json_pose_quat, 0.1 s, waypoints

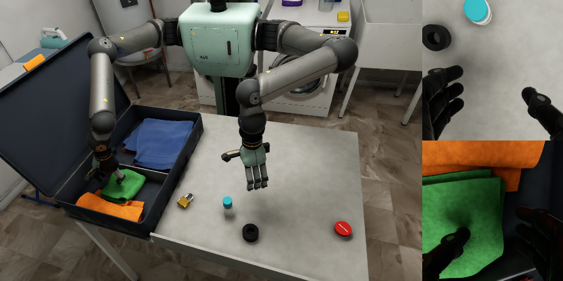R 655 -295 62, -1 -24 -97, -4 -97 24, 54, tips 0 -37 145, 23 35 147, 0 35 147, -23 35 147. L 567 251 144, 4 1 -100, -87 -49 -4, 71, tips 0 45 145, 23 -43 147, 0 -43 147, -23 -44 147. Base. Camera 1099 368 853, -65 -30 -70, -32 94 -10
{"right": {"position": [0.655, -0.295, 0.062], "rotation": [0.122, 0.992, -0.022, -0.002], "gripper": 0.054, "thumb": [0.000, -0.037, 0.145], "index": [0.023, 0.035, 0.147], "middle": [0.000, 0.035, 0.147], "ring": [-0.023, 0.035, 0.147]}, "left": {"position": [0.567, 0.251, 0.144], "rotation": [0.016, -0.863, 0.504, -0.015], "gripper": 0.071, "thumb": [0.000, 0.045, 0.145], "index": [0.023, -0.043, 0.147], "middle": [0.000, -0.043, 0.147], "ring": [-0.023, -0.044, 0.147]}, "base": [0.000, 0.000, 0.000]}

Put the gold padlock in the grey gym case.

{"right": {"position": [0.654, -0.294, 0.067], "gripper": 0.055, "thumb": [0.000, -0.039, 0.145], "index": [0.023, 0.036, 0.147], "middle": [0.000, 0.037, 0.147], "ring": [-0.023, 0.037, 0.147]}, "left": {"position": [0.567, 0.254, 0.144], "rotation": [0.015, -0.856, 0.517, -0.013], "gripper": 0.072, "thumb": [0.000, 0.046, 0.145], "index": [0.023, -0.044, 0.147], "middle": [0.000, -0.044, 0.147]}}
